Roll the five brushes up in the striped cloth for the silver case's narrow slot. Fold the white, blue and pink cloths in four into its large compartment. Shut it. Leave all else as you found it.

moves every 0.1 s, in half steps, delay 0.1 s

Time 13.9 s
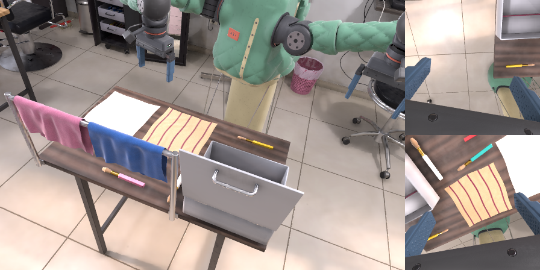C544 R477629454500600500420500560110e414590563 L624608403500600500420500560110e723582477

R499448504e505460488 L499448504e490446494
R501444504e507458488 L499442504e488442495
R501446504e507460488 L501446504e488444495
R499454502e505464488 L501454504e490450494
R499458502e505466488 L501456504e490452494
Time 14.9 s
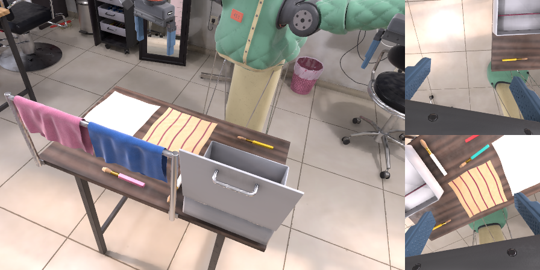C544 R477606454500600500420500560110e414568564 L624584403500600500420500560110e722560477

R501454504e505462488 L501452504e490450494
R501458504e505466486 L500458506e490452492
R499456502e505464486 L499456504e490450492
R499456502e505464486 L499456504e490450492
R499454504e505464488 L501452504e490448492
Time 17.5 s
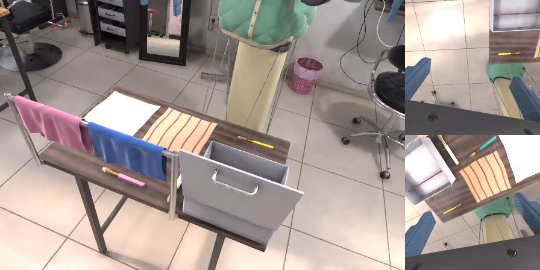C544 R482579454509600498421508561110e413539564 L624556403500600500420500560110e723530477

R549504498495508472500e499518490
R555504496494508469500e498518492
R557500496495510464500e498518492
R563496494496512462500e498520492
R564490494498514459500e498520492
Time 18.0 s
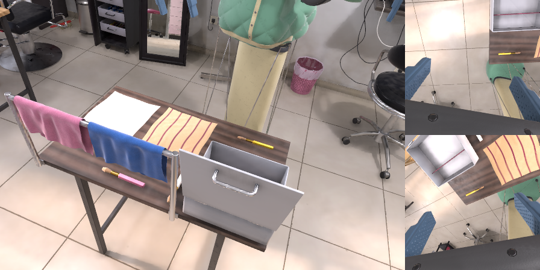C544 R496580452534594493431530566110e412541565 L624556403500600500420500560110e723530477

R566486493497516455500e496524493
R566478491498520453500e495526495
R561472489502524450500e495528495
R556466486503526448500e495528495
R551462481505528447500e495526495
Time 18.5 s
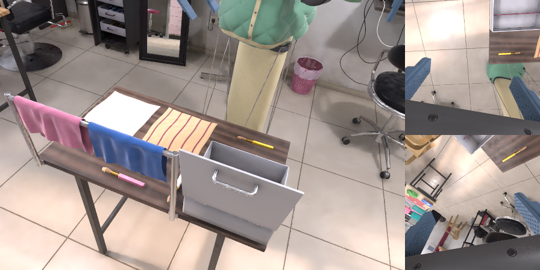C544 R513576449566573484460553575110e410545566 L624556403500600500420500560110e723530477

R544456478506532445500e495528495
R534454473510536444500e495530495
R521454470512538443500e495532495
R508456465516540442500e493538496
R494460460520542441500e493534498
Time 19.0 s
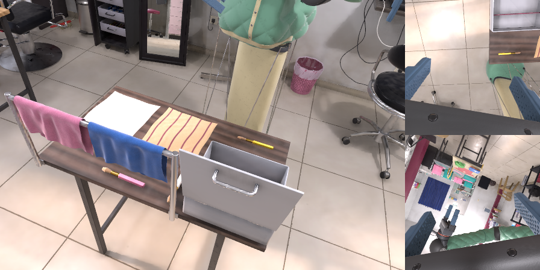C544 R523566442586537465511553584110e408549568 L624556403500600500420500560110e723530477

R479468458522544443500e493536498
R466478455525548444500e493538498
R456490456527550446500e495534497
R446504458530548449500
R434518459534550448500
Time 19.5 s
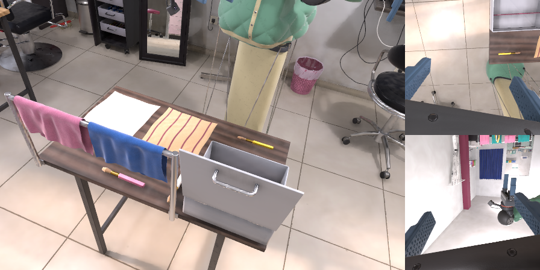C544 R518560429576506435564515575110e405555571 L624556403500600500420500560110e723530477

R425534465535552452500e494536500
R421552475536552456500e494530501
R419570483541554457500e494530501
R420584496543554458500e498526499
R421592508544552464500e496526501
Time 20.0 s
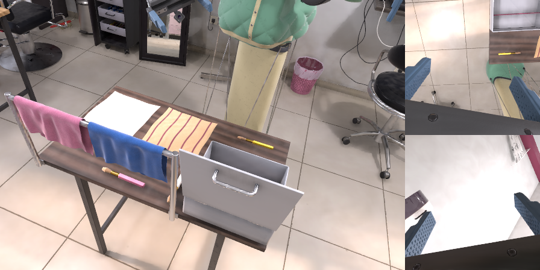C544 R498571420540508409586462535110e403562574 L624556403500600500420500560110e723530477

R424600519545550468500e498520500
R429608529547550467500e498522499
R431620538551550466500e499520496
R432626542553552466500e505518486
R439624543553550466500
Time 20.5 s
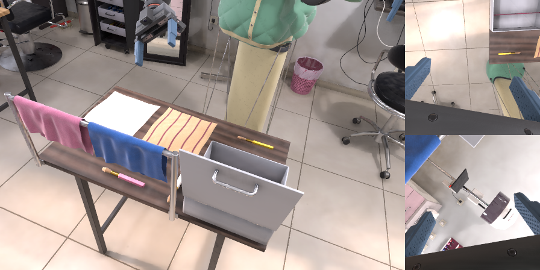C544 R479600425504541409570434473110e401568576 L624555403500600500420500560110e723530477

R447618542551548466500
R454612545549548467500e508520475
R462604547545546468500e510516475
R471590547542542471500e510514475
R478584551541540475500e510522475
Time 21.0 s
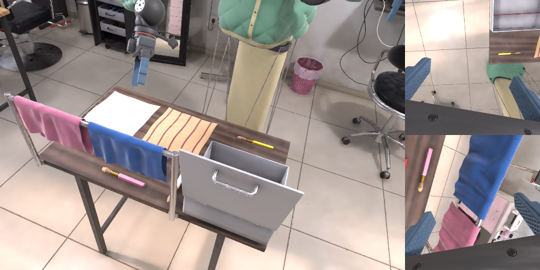C544 R465630435489578439527443422110e402572574 L624555403500600500420500560110e723530477

R482568550538538478500e510516475
R488566551536534480500e509520479 Le490492492
R492550548532530481500e511514477
R497544546529526484500e509518479
R498534542528524487500e508516482 Le488486493
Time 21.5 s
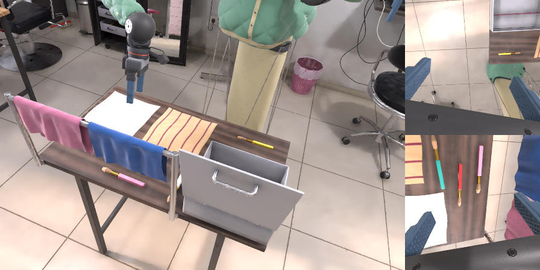C544 R461650448492596473488472405110e403576572 L624556403500600500420500560110e723530477

R499530537524520490500e507516480
R500524533521518493500e508514482
R501514529517514494500e506510484
R502512522515512494500e506510484
R501508518511510495500e505510488
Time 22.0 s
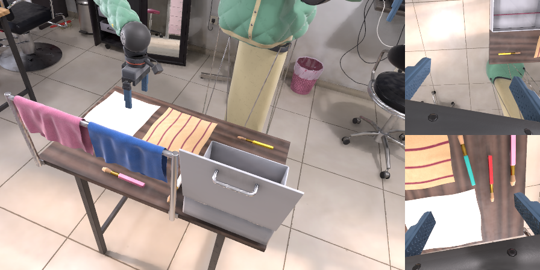C544 R461658456497600493470492405110e403578570 L624556403500600500420500560110e723530477

R501504512e505504486
R500500508504502499500e505506488
hold
hold
hold
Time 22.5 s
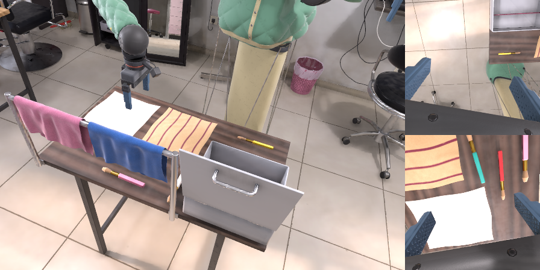C544 R461660459500600500465500406110e404579569 L624556403500600500420500560110e723530477

hold
R499498504
R500496506
hold
R499494504
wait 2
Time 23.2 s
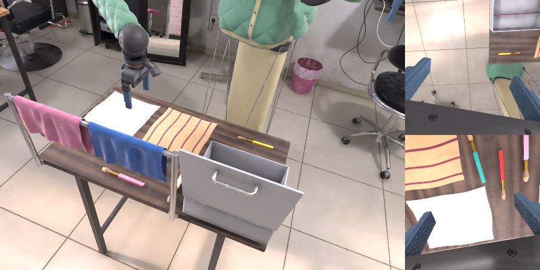C544 R461659459500600500465500406110e404579570 L624556403500600500420500560110e723530477

hold
L501498504
L501500504
L503504505
L507508504
L511514503500502500500e497498497
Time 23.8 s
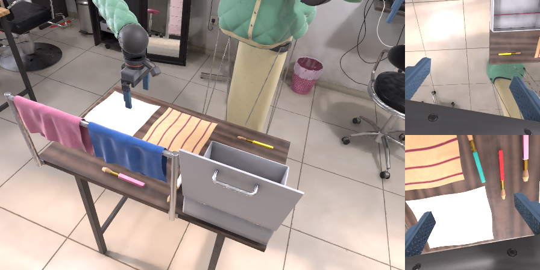C544 R461659459500600500465500406110e404579570 L624557403500600500420500560110e723531477

L511520501e497496497
L513522503e497500497
L513528503500502498500e499506496
L515532502e499506496
L515536502500504500500e501510496
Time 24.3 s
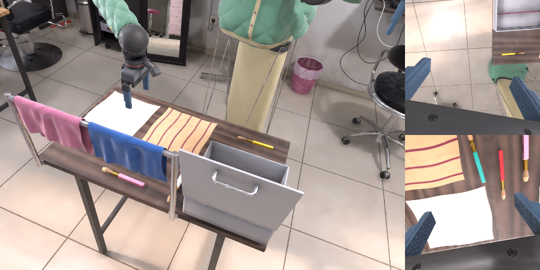C544 R461659459500600500465500406110e403579570 L627564402501600500421500562110e726534478

L517542504500504500500e503514497
L517548504502504500500e503518495
L516552504502506500500e505520495
L514552505500506500500e504524493
L512558507500508500500
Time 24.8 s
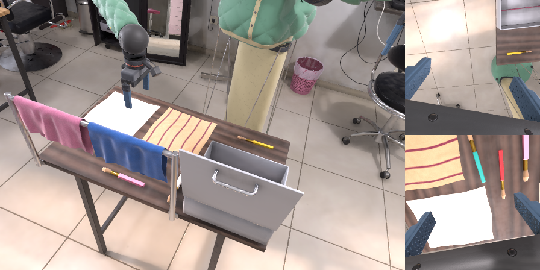C544 R461659459500600500465500406110e403579570 L631577402500600501424499565110e729540479

L509564510502508500500
L505566511502510500500e502542485
L503566514502510500500e501550481
L498570515502512500500e500558477
L494572516500512500500e500562477
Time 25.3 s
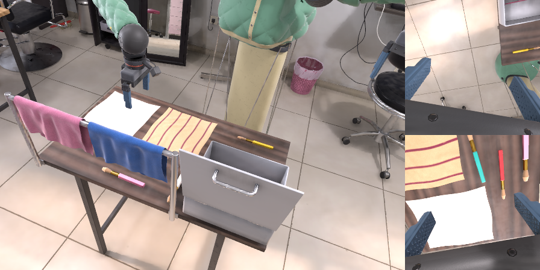C544 R461659459500600500465500406110e403579570 L633595403501600503430498571110e732547481

L488572519500514500500e497568474
L485572520502516500500e497570472
L479574522502518501500e495572470
L475574525502518501500e493570471
L472570528500518502500e486564469
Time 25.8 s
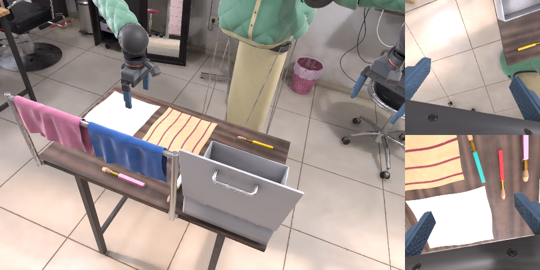C544 R461659459500600500465500406110e403579570 L629615407500600504440497580110e733558478

L469570531500520502500e486560470
L465566532500522502500e481556468
L461564535500522502500e479554466
L459562535500522502500e477550465
L458558536500522502500e474546463
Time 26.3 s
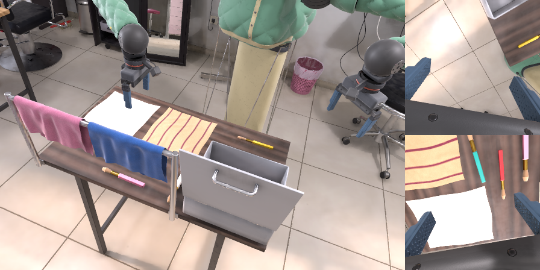C544 R461659459500600500465500406110e403579570 L620634415500600505457495590110e731570473

L456556538499524502500e472546462
L455552541499524502500
L455548542499524502500
L458544544498524500500e472536464
L459540541498524500500
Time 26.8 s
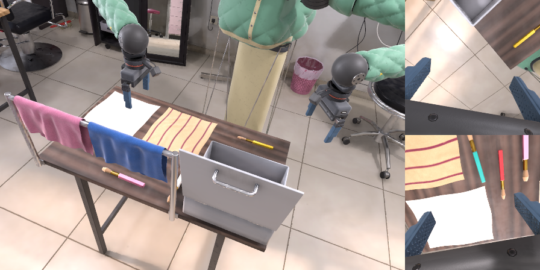C544 R461659459500600500465500406110e403579570 L608649424500600505478495597110e727579467

L459536541499526502500e468532465
L461536543499524502500
L463528540498522500500
L467528541498522500500e469522469
L471524538498522500500e469502467
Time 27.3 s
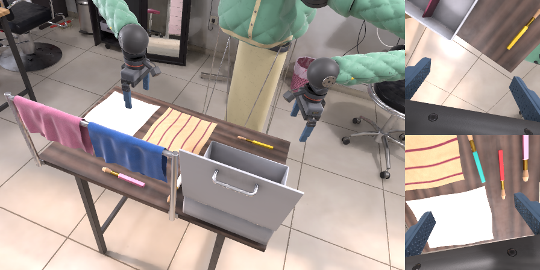C544 R461659459500600500465500406110e404578570 L598659435500600504499496600110e721586461

L471522540499524502500e467492467
L468524545498526500500e464494464
L469524547498528500500e464492464
L470522545498526500500e460496465
L478516536498520500500e468500473
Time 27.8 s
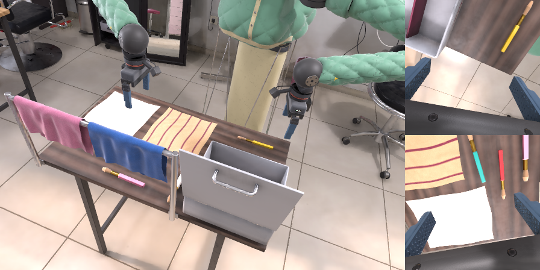C544 R461659459500600500465500406110e403579570 L592664442500600502515498599110e715585455

L485512529498516500500e474500478
L490508525498514500500e477498481
L491506523498512500500e479498483
L493506520498510500500
L492504517500508500500
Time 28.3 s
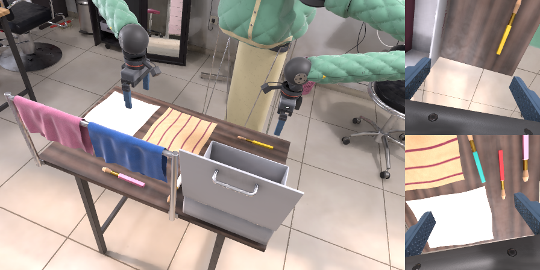C544 R461659459500600500465500406110e404579570 L588668449500600500531500595110e711584451

L493504514500506500500
L495502512500504500500
L498500509500504500500e487496489
hold
hold
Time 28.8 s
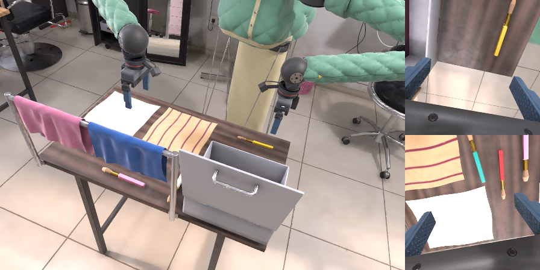C544 R461659459500600501465500406110e404579570 L586670452500600501535499594110e709584450

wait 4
L499496504
L500494506
L500494506
hold
hold
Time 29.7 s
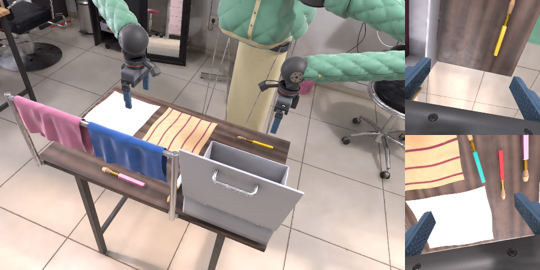C544 R461659459500600500465500406110e404579570 L586669452500600501535500594110e709584450

R507508486498500500460 L499508513498500500460
R512522466496500501460 L498520523498500500460
R520538448496500501460 L496536534500500498460
R522548434496500501460e541534426 L495546538500500498460
R524560426494500501460e546538422 L497554544500500500460
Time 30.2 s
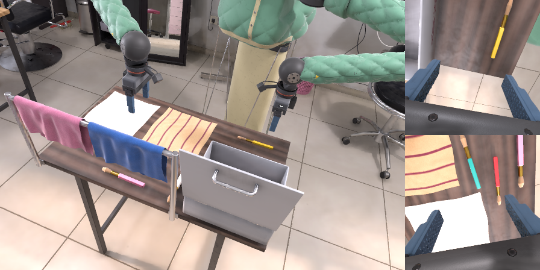C544 R463664453499600499465499406076e407582564 L586674456500600500535500594076e707585448

R522562424492500502477 L496556542
R519566429492500502500 L496558542
R516570432492500502500 L496560540
R512574433492500502500 L497562538e464524478
R508576434493500504500 L496564534e459524477
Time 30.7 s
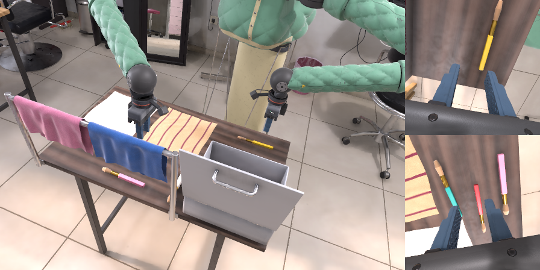C544 R468679434498600495465495407034e418593547 L585688465500600500535500594036e701592444

R505578439495500503500 L497564530
R504580441494500501500 L497566528
R499580449e563558447 L499564521
R497580455 L498562515
R496572470 L498556509
